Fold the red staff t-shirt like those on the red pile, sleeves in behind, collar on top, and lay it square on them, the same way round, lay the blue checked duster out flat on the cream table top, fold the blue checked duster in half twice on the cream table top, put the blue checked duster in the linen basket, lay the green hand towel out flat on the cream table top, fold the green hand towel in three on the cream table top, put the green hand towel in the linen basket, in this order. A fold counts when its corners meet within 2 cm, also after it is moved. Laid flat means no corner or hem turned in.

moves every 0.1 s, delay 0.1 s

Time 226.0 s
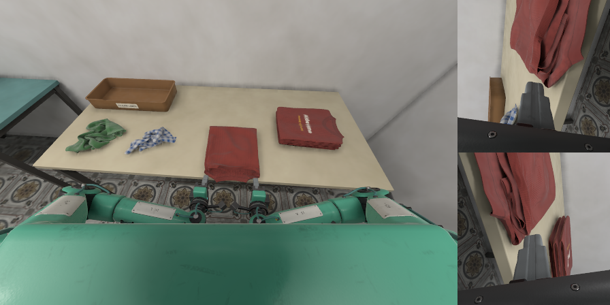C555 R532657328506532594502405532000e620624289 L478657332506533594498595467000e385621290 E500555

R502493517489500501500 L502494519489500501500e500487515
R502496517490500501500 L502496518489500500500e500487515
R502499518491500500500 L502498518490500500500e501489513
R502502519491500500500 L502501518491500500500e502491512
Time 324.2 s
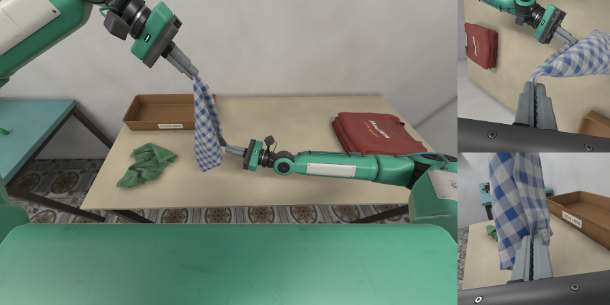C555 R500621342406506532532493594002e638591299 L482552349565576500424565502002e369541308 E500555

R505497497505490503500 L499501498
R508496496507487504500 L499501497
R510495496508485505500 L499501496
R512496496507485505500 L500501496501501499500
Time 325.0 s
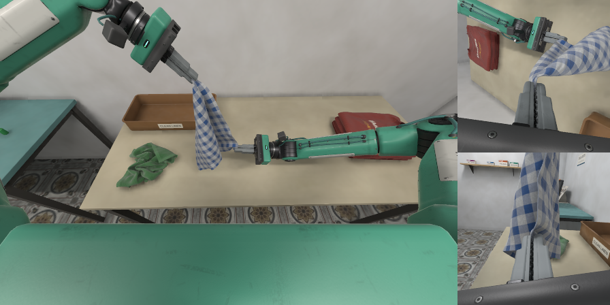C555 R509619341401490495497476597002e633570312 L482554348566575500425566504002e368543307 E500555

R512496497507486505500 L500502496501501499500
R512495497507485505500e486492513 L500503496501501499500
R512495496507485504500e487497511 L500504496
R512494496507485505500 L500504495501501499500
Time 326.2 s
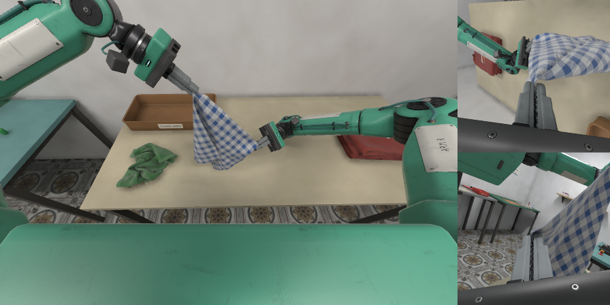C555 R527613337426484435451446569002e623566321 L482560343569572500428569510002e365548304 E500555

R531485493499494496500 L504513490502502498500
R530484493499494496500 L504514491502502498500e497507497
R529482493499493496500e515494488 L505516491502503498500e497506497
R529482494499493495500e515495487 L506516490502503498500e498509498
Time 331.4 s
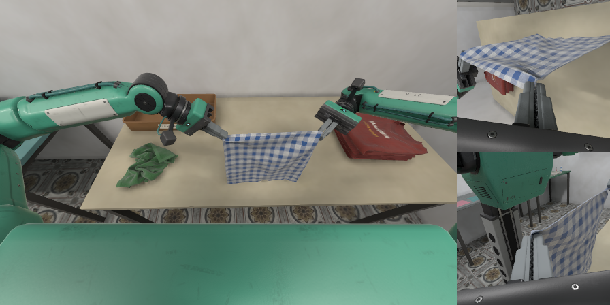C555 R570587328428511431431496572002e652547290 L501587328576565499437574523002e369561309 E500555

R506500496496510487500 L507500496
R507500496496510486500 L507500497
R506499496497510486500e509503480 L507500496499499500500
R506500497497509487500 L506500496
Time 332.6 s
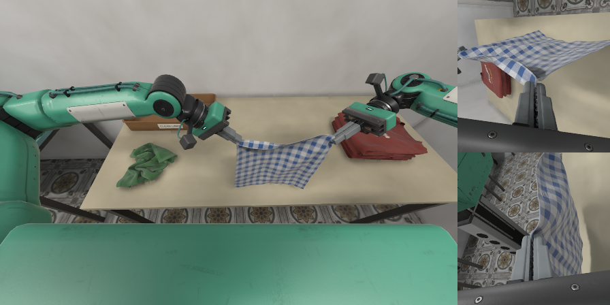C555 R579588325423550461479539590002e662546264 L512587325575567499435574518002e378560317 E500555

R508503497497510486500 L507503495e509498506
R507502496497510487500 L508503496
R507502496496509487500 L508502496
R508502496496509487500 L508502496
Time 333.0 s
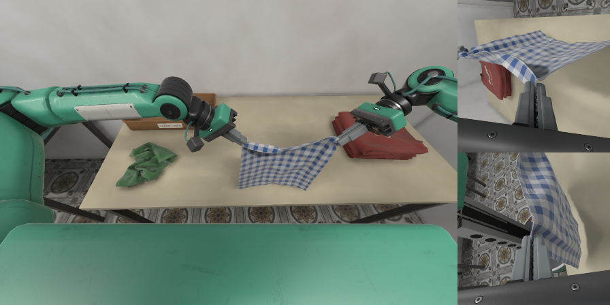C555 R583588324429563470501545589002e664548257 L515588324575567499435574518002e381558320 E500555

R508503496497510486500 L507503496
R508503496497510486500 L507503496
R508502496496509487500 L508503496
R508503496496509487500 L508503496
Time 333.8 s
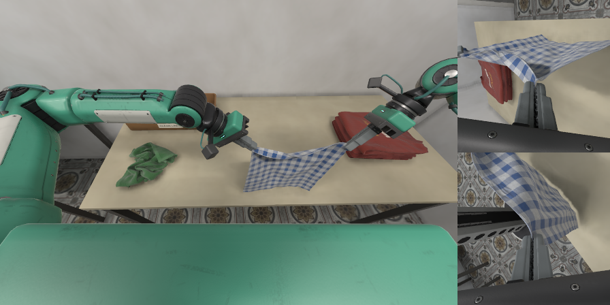C555 R591592322451585479543544578002e665549252 L523592322575567499435574518002e388560325 E500555

R502518510499502497500 L500519511
R500521513500501499500 L498522514
R500522515 L498522516500499501500
R500520517 L499520516
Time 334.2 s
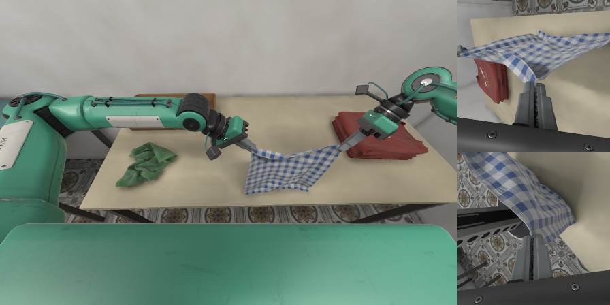C555 R592600327455586479547544576002e664548256 L523600327575567499435574518002e389565325 E500555

R500519518 L499519517499498501500
R499518519 L499519519498498501500e502508500
R499518519 L499519519498498500500e503507500
R499518519 L499518519498498500500
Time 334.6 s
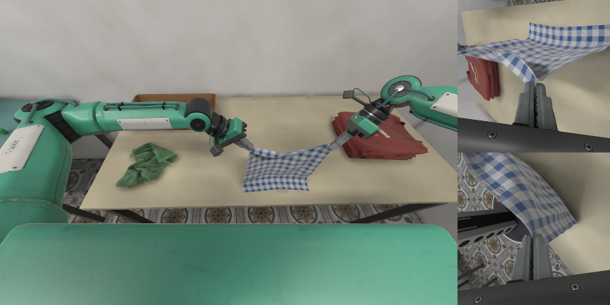C555 R592610335454586479547544576002e662546264 L523610335574568499433573515002e390570325 E500555

R500518519 L499519518498498501500
R500518519 L499518519498498501500
R500518519 L499518519498498501500
R499518519 L499518519498497501500
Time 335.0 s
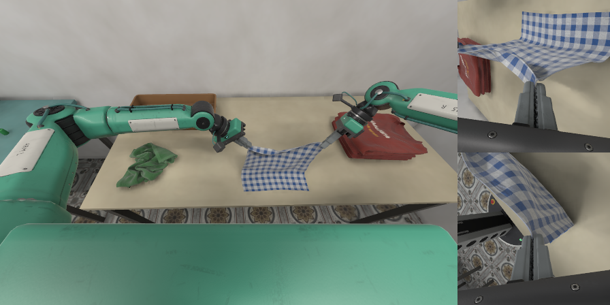C555 R592617342454586479547544577002e659544274 L523617343573568499432573511002e392574325 E500555

R499517519 L499518519
R500518519 L499519518498498501500
R500518519 L499519518498498501500
R500518519 L499518519498498501500
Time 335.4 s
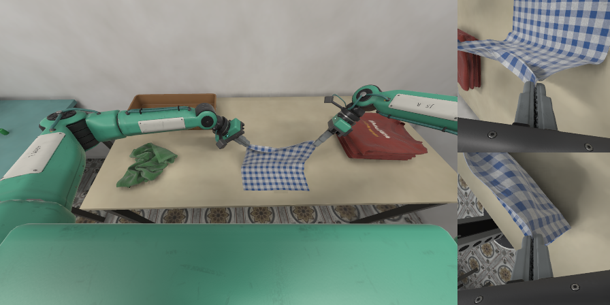C555 R592627352454586479547544576002e655545283 L524627352572570499431572506002e395578325 E500555

R500516518 L499517518498498501500e510507503
R499515516 L499515516499498501500
R499511512e490503517 L499511513499498500500
R499508508e492502513 L499508508
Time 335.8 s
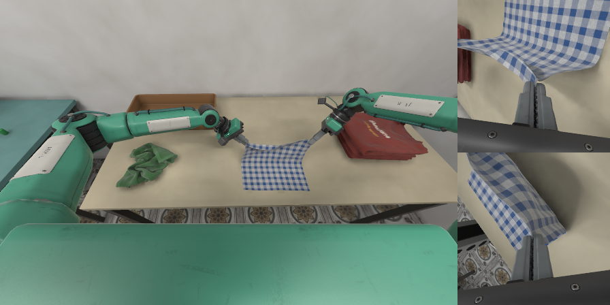C555 R592634360454586479547544576002e651548291 L523634360571571499429571502002e398582326 E500555

R499503504e495502508 L499504503500499500500
Re497502505 L499501500
hold
hold
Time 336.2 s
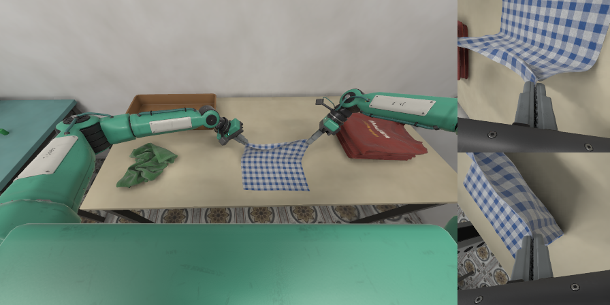C555 R592636362454586479547544577002e649548294 L524636362571570500430571501002e399583326 E500555

hold
R499499499
hold
L499499500
R498498499
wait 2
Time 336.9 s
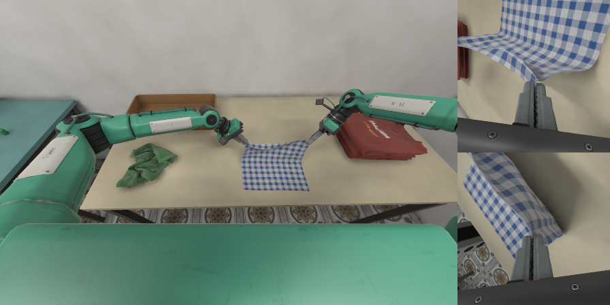C555 R592636362454586479547544577002e649548294 L523636362571570500430571501002e400583326 E500555

R499499499
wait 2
R500503504 L499503504
R500507509 L499507509
R499512515 L498512514
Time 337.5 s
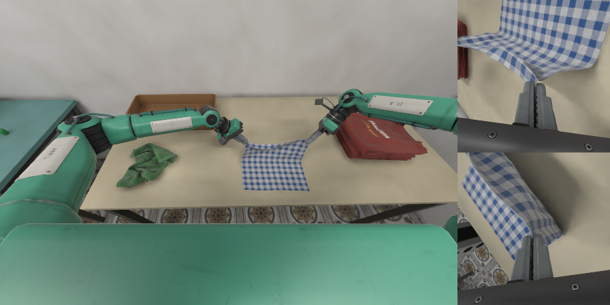C555 R592638364454586479547544577002e649549295 L523638364571571500430571501002e400584326 E500555

R499515519 L498515518
R500517519 L498518519
R500516519 L498517519
R500516519 L498517519
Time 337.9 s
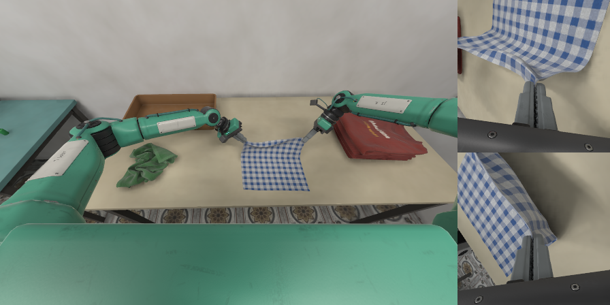C555 R593645371454586479547544576002e643553302 L523645372571570499430571501002e404588326 E500555

R500516519 L498516519500500500500
R500516520 L498517519e517509503
R500516520 L498517520
R499517519 L498516520
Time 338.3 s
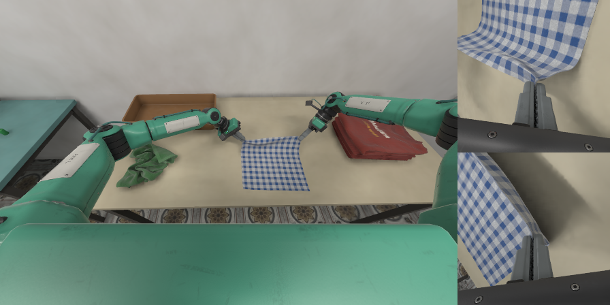C555 R593652380454586479547544576002e636558310 L523652381571570499430571501002e409593326 E500555

R499517519 L498516519
R500516520 L498517519
R500516520501501499500 L498516519
R500515518 L498516518
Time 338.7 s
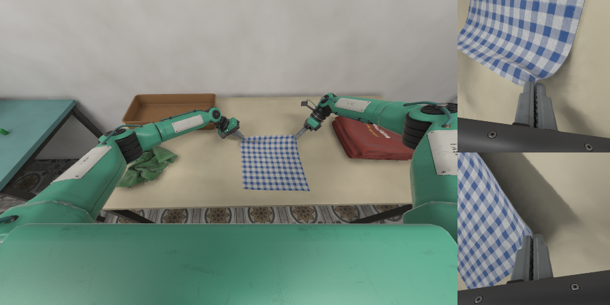C555 R593660389454586479547544576002e627566317 L522660390571570499430571501002e417598327 E500555

R500514516 L498514516
R500511512 L499511512
R500507508 L499507508
R499502503 L499504504
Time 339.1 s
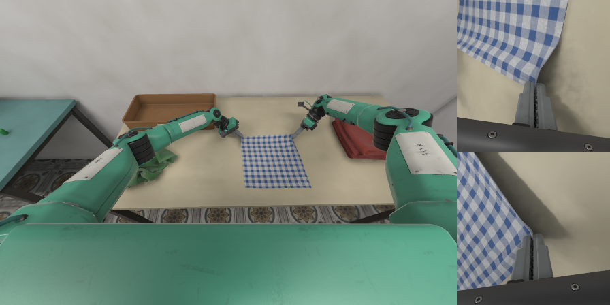C555 R593666396454586479548544576002e617575323 L522666396571570499430571501002e426601326 E500555

hold
R499498498
hold
hold
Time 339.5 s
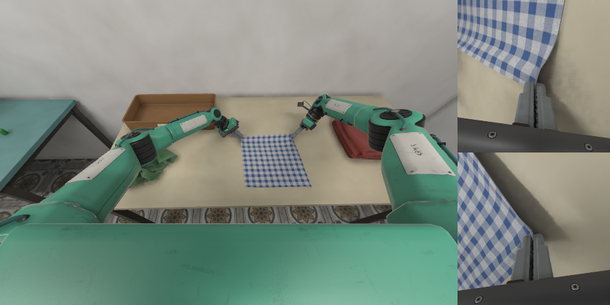C555 R593667397454587480548543576002e615576324 L522667397571570499430571501002e427601327 E500555

hold
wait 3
R499498498500500500516 L499498499500500500516
hold
hold
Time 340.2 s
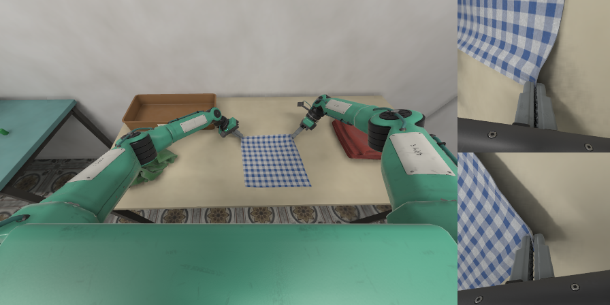C555 R593667397454587480548543576014e615576324 L522667397571571499429571501010e427601327 E500555

hold
L499499498
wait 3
R504496501 L493498499
R509493502 L487496499e493496501
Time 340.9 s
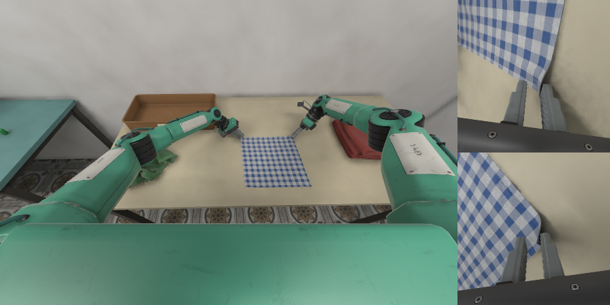C555 R593667397454586480548543576018e615576324 L522667397571571499429571501018e427601327 E500555

R510487499 L484490498
R510481496 L486484496
R509477491 L489480494
R505475488 L492477493
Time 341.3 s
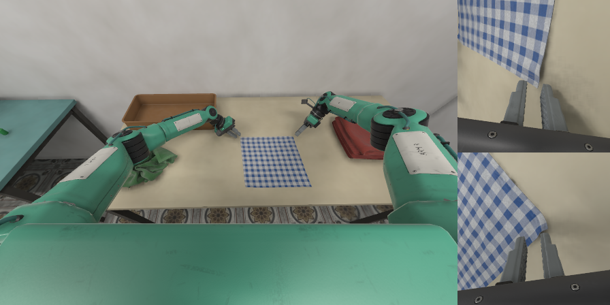C555 R598662397454586480548543576018e616574323 L517663397571571499429571501018e421599326 E500555

R504474487 L494476493
R503475487e515478492 L494477493
R503476488e512480493 L494478494
R502477489e511486493 L494480494
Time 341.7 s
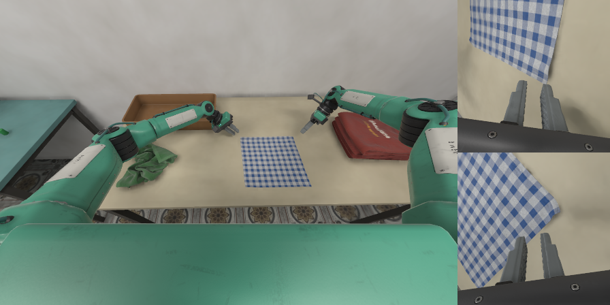C555 R600652393454587480548543576018e626564318 L514654394571571500429571501018e413595327 E500555

R503482491 L495484495
R502487493 L497487496
R500493495 L498492497
Le502497502
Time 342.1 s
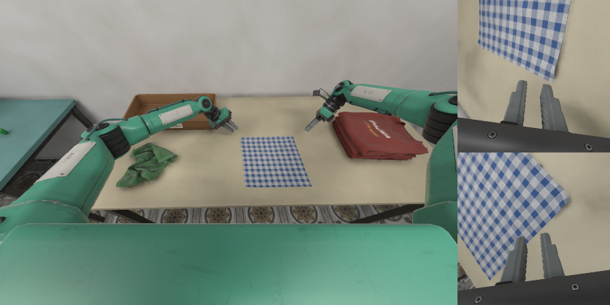C555 R602645390454587480548543576018e632558314 L512647393571571499429571501018e409591327 E500555

R499498499
hold
L499499499
R498499499 L498499499
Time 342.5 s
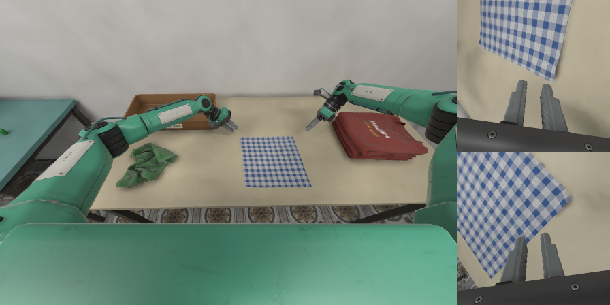C555 R602644389454587480548543576018e632558314 L512646392571571499429571501018e408590327 E500555

R497499499 L497499499 B500498500
R496499499 L496499500 B499497500
R495498499 L496499500 B499496500
R494498499 L495499499 B499495500
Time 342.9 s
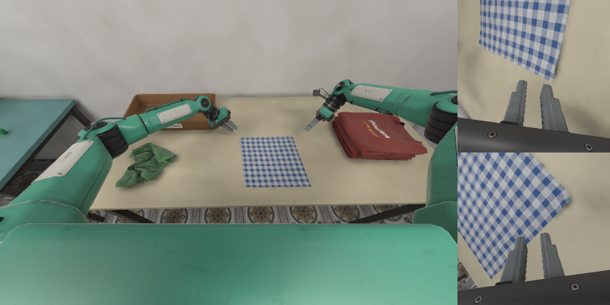C555 R601644389454587479548543576018e632558314 L511646393571571499429571501018e408591327 E500555

R492498500 L492499499 B499493500
R491499501 L491499500 B499492500
R491499501 L491499501 B499491500
R490499501 L490499501 B498491500
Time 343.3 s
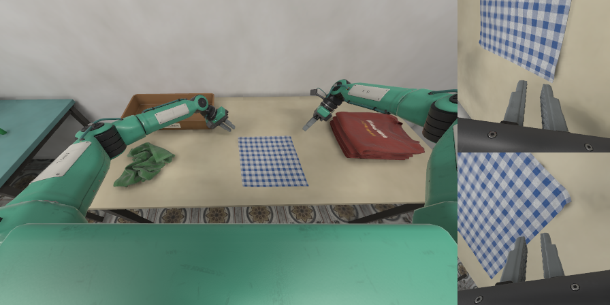C555 R598644390454587480548543576018e631557315 L508646393571571499429571501018e406591326 E500555

R488499501 L488499501 B498490500
R487498500 L487498500 B498489499
R487498501 L487499501 B498487499
R487499501 L487499501 B498487500
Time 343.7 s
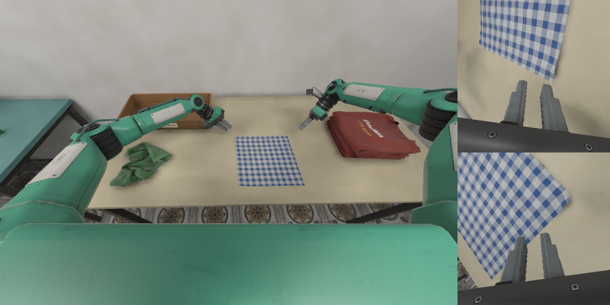C555 R593644391454587479548543576018e629557316 L503646394571570499430571501018e403591325 E500555

R486499501 L486499501 B497486500
R484498502 L485499502e496497499 B497486500
R483498502 L484499501 B497485500
R483498502 L483498502 B498484499
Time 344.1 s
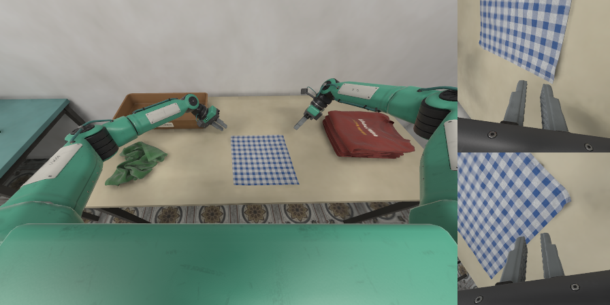C555 R587644392454587479548543576018e627557318 L497646395571571499429571501018e400591324 E500555

R484499502500499500500 L483500502 B497484499
R484499502 L484499502 B497484500
R483499501 L482499501 B497484500
R482498501 L481498501 B497483500
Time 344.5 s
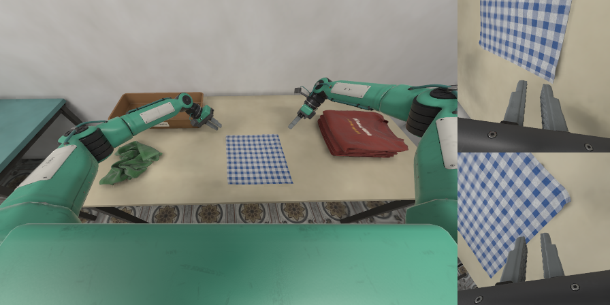C555 R580644393455587479547543577018e623557320 L490647396571571499430571501018e396590322 E500555

R482499502 L483499502 B497483499
R482499502 L483499502 B497483499
R484499502 L483499502e496497499 B497483500
R483499502 L483499502 B497483500
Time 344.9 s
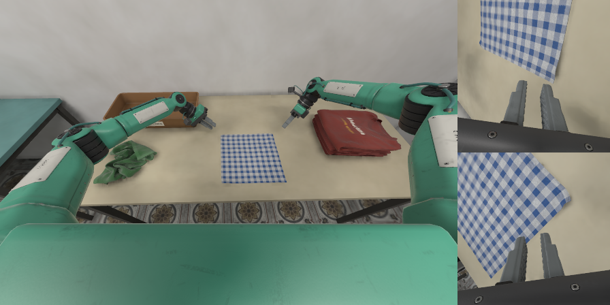C555 R572644394455587479547543577018e620557323 L483647397571571499429571501018e393591320 E500555

R483499502 L483498502 B497484500
R483499502 L483499501 B497484499
R483498502 L483499501 B497484500
R484498501 L485499501 B497485500
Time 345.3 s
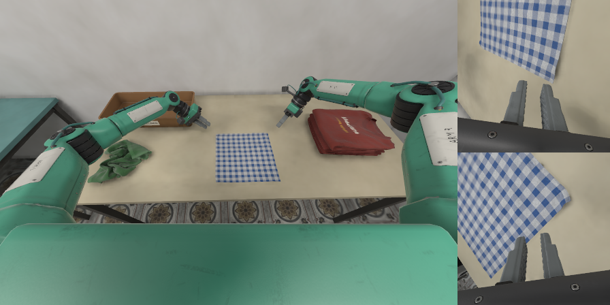C555 R565644396455587479547543577018e617558325 L476646399571571499430571501018e391590319 E500555

R486499501 L486499501 B498486500
R486499501 L486499501 B498486499
R486499502 L486500502 B498486499
R488499502 L487500501 B497487500
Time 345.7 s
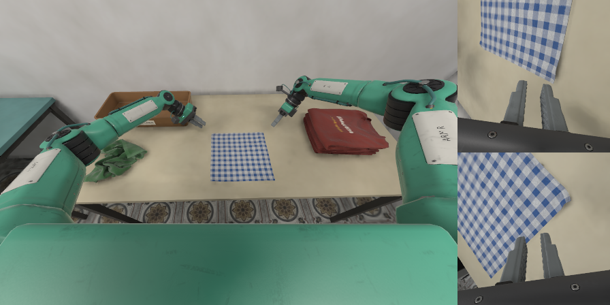C555 R559644397455587479547543577018e613558327 L469646400571570499430571501018e389590318 E500555

R489498501 L489498500 B498489500
R488498500 L489498500 B498490500
R489498501 L490499501500499500500e501497502 B498490500
R491499501 L491500501 B498491500
